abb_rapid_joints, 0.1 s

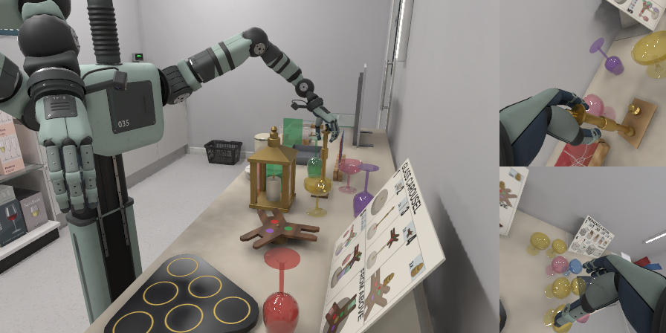R joints 158 50 37 111 74 -1 -13, 487 -363 349, 0 0 -100, 87 -50 0, 81, tips 13 -10 103, 18 89 104, 3 90 105, -11 90 102. L joints 127 33 -56 76 -58 -7 -23, 466 574 198, 1 1 -100, -100 3 -1, 35, tips 13 -15 105, 20 -63 106, 5 -62 105, -8 -34 56. Torso joints 814. Base. Camera 881 -578 513, -52 79 -33, 84 54 -1
T_ROB_R: MoveAbsJ [157.6,49.7,37.1,110.5,73.6,-1.2,-13.1], vmax, fine, tool0;
T_ROB_R: g_MoveTo 80.6;
T_ROB_R: Set_thumb [12.5,-10.3,103.3];
T_ROB_R: Set_index [17.7,89.0,104.3];
T_ROB_R: Set_middle [3.3,89.6,105.3];
T_ROB_R: Set_ring [-10.5,89.9,102.2];
T_ROB_L: MoveAbsJ [127.2,33.2,-56.4,76.2,-57.8,-7.3,-23.4], vmax, fine, tool0;
T_ROB_L: g_MoveTo 35.0;
T_ROB_L: Set_thumb [12.7,-14.8,104.8];
T_ROB_L: Set_index [19.6,-63.0,105.6];
T_ROB_L: Set_middle [5.3,-62.0,105.2];
T_ROB_L: Set_ring [-8.4,-33.8,55.5];
Set_torso [814.4];
Set_base [0.0,0.0,0.0];

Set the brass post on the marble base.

T_ROB_L: MoveAbsJ [127.3,33.2,-56.4,76.2,-57.8,-7.3,-23.4], vmax, fine, tool0;
T_ROB_L: g_MoveTo 16.2;
T_ROB_L: Set_thumb [12.7,-24.8,104.8];
T_ROB_L: Set_index [19.6,-50.9,105.6];
T_ROB_L: Set_middle [5.3,-50.5,105.2];
T_ROB_L: Set_ring [-8.4,-34.0,56.1];
Set_base [-0.1,0.0,0.0];
